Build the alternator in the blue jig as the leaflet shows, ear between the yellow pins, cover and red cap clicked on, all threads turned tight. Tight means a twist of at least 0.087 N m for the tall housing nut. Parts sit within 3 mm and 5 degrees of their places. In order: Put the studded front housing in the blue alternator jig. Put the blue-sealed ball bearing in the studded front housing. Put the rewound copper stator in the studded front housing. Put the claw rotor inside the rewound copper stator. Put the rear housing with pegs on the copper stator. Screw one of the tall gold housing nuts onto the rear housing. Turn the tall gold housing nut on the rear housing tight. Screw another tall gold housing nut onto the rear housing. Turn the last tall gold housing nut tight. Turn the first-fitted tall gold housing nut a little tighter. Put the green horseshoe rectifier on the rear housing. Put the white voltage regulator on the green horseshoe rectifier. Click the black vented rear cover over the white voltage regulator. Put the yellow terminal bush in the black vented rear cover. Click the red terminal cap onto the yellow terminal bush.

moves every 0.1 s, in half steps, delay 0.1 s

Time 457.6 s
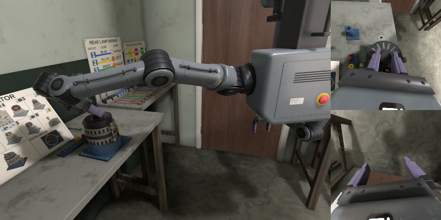C522 R667678550500600500400500495094e680630461 L425570424541573555580500440032e490523394

hold
hold
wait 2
L502492501501500498510
L502492501501500498508
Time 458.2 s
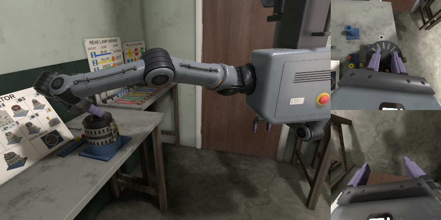C522 R667678550500600500400500495094e680630461 L425570424540573555580500441032e490522394

R499500502
L500494500
hold
hold
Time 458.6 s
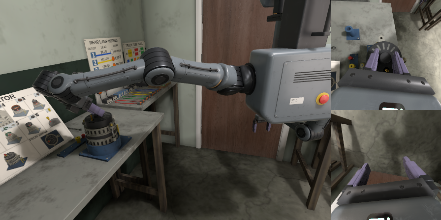C522 R667678550500600500400500495094e680629461 L425569424541573555580500441040e490522394

hold
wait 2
L496484502499500502500
L491470504495498504500
L474470508488494509500
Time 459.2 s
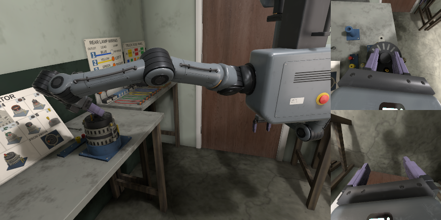C522 R667678550500600500400500495094e680629461 L424568424540573555580500441040e490522394

L459478513480492514497
L450492516475490518500
L446502519472488518500
L445504518471488517500
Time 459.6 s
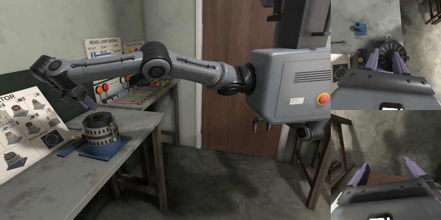C522 R667678550500600500400500495094e680629461 L416563426530584546584500445040e488517402

L443504517471488517500
L444510515471488517500
L444518515471488517500
L444538515469488516500
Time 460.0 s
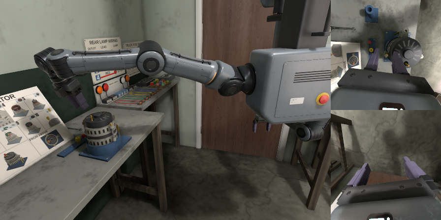C522 R667678550500600500400500495094e680629461 L404564430515595528588500453037e483517414

L447560514470486515500
L452582513474488512500
L462594509478492510500
L478594505487496506500
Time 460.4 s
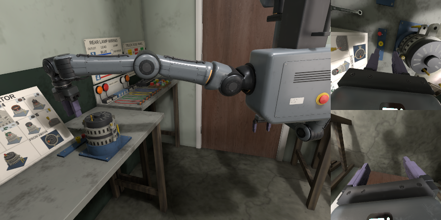C522 R667678550500600500400500495094e680629461 L392577433503600507592500462037e478525426

L490584501493498503500
L496562500
L497538501
L499516502
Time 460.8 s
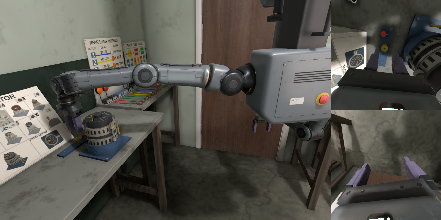C522 R667678550500600500400500495094e680629461 L389595434501600500593499464037e476534429

L500504500
hold
hold
hold
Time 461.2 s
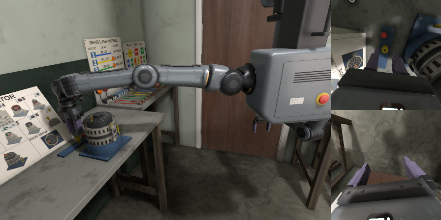C522 R667678550500600500400500495094e680629461 L389597434500600500593500464037e476535429

L497506501
L495516501
L497528501
L498534499
